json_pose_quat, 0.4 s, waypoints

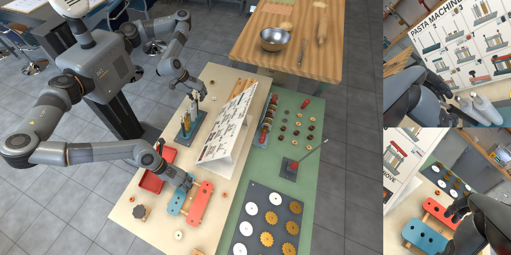R 628 -286 116, -1 0 -100, 100 0 -1, 70, tips 17 3 124, 28 90 125, 6 90 124, -16 90 121. L 516 123 165, 2 0 -100, -92 -40 -1, 27, tips 16 -25 124, 25 -69 125, 6 -69 124, -15 -69 121. Base. Camera 799 -430 857, -27 46 -85, 89 44 -5
{"right": {"position": [0.628, -0.286, 0.116], "rotation": [0.001, -0.708, -0.707, 0.004], "gripper": 0.070, "thumb": [0.017, 0.003, 0.124], "index": [0.028, 0.090, 0.125], "middle": [0.006, 0.090, 0.124], "ring": [-0.016, 0.090, 0.121]}, "left": {"position": [0.516, 0.123, 0.165], "rotation": [0.004, -0.837, 0.548, -0.007], "gripper": 0.027, "thumb": [0.016, -0.025, 0.124], "index": [0.025, -0.069, 0.125], "middle": [0.006, -0.069, 0.124], "ring": [-0.015, -0.069, 0.121]}, "base": [0.000, 0.000, 0.000]}

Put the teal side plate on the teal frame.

{"right": {"position": [0.643, -0.311, 0.056], "rotation": [0.003, -0.703, -0.711, 0.003], "thumb": [0.017, 0.004, 0.124], "ring": [-0.017, 0.091, 0.121]}, "left": {"position": [0.516, 0.126, 0.225], "rotation": [0.004, -0.826, 0.564, -0.006], "gripper": 0.028, "index": [0.026, -0.069, 0.125]}}
